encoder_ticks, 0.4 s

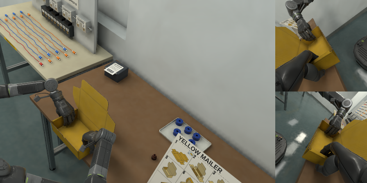R joints 50 34 -60 85 86 -63 -50, 467 -92 35, 0 4 -100, 9 99 4, 26, tips 15 25 124, 21 67 125, 4 67 125, -12 66 122, -27 70 109. L joints 39 31 -41 81 80 -74 -62, 474 141 16, 1 -5 -100, -7 100 -5, 5, tips 15 -38 123, 21 -57 124, 4 -59 125, -13 -59 122, -27 -61 109. Torso joints 313. Base. Camera -30 -772 1171, 57 49 -66, 72 -68 12
2622,2440,1361,3016,3027,1333,1481,26,15,25,124,21,67,125,4,67,125,-12,66,122,-27,70,109,2494,2404,1587,2965,2954,1205,1346,5,15,-38,123,21,-57,124,4,-59,125,-13,-59,122,-27,-61,109,313,0,0,2048

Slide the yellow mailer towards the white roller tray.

2622,2440,1361,3017,3027,1333,1481,14,15,31,124,21,59,125,4,58,126,-12,57,122,-27,62,109,2493,2404,1587,2963,2954,1207,1345,0,20,-71,105,20,-42,118,4,-51,122,-12,-55,120,-27,-60,109,313,0,0,2048
